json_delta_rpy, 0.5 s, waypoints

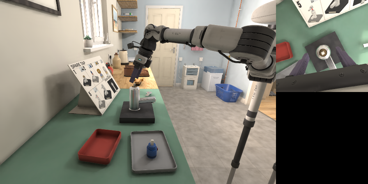R 838 6 200, 37 -6 -93, -18 -98 -1, 77. Camera 766 718 383, 7 -94 -34, -100 -8 1

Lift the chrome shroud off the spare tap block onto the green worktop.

{"arm": {"position": {"x": -0.2, "y": -0.3, "z": -54.1}, "rotation": {"roll": 0.0, "pitch": 0.0, "yaw": -0.1}, "grip": 0.62}}
